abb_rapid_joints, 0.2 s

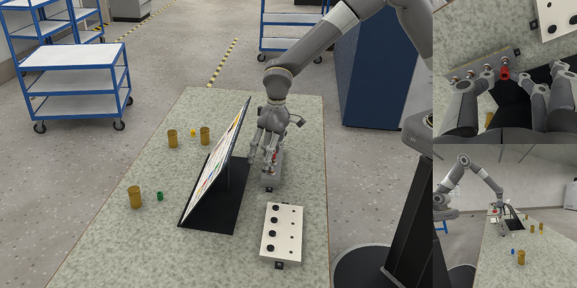R joints 38 33 7 103 -20 53 -67, 520 -292 140, 0 0 -100, 91 42 0, 16, tips 0 -21 175, 30 98 175, 0 18 178, -30 94 176. Torso joints 856. Base. Camera 1185 576 854, -39 -75 -54, -88 47 -2
MoveAbsJ [38.3,32.5,7.5,102.8,-19.6,52.6,-66.5], vmax, fine, tool0;
g_MoveTo 15.9;
Set_thumb [0.0,-21.3,175.3];
Set_index [30.3,98.1,175.4];
Set_middle [0.0,17.9,177.9];
Set_ring [-30.3,94.3,175.9];
Set_torso [856.1];
Set_base [0.0,0.0,0.0];

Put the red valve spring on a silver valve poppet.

MoveAbsJ [38.3,33.1,7.6,103.0,-19.2,51.3,-66.1], vmax, fine, tool0;
g_MoveTo 1.1;
Set_thumb [0.0,-14.4,172.8];
Set_index [30.3,98.0,175.5];
Set_middle [0.0,6.0,173.8];
Set_ring [-30.3,94.4,175.8];
Set_base [-0.1,0.0,0.0];
